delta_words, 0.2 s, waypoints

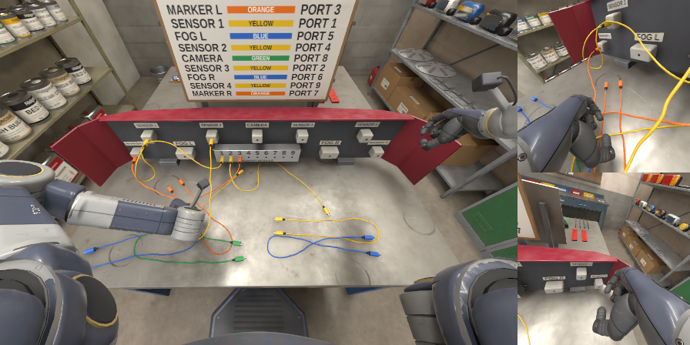R 435 334 371, -33 93 18, 49 0 87, 16, tips 17 25 106, 17 68 107, 7 44 74, -10 40 66, -21 39 59. L -236 594 293, 14 93 35, 92 0 -38, 15, tips 17 -26 106, 17 -68 108, 7 -44 74, -10 -40 66, -21 -39 60. Base. Head 0 52. Camera 1435, 0 79 61, 100 0 0

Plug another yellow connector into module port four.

R right 0 close 1i500500500m500500500r500500500l500500499 L right 4 down 26 away 5 cw 1 close 1t500500500i500500500m500500500r500500500l500500500 B500500500 E499500
